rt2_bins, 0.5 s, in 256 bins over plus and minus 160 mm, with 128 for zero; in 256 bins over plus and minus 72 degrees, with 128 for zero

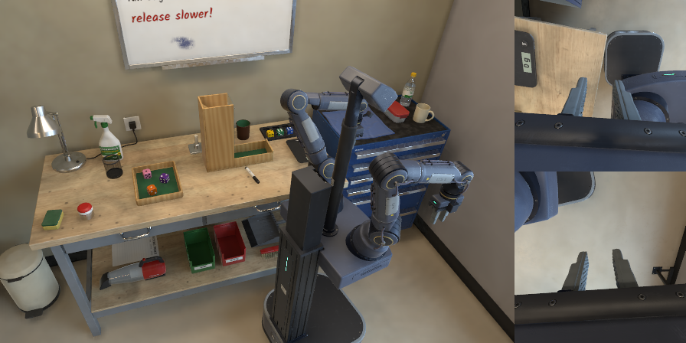R 256 -270 391, -1 0 -100, 99 -12 -1, 31. L 255 272 391, 0 1 -100, -9 -100 -1, 34. Base. Camera -840 -845 1435, 37 68 -63, 89 -46 3

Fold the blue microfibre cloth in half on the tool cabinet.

0 127 128 128 128 128 128 183 128 128 128 128 128 128 177 170 112 134
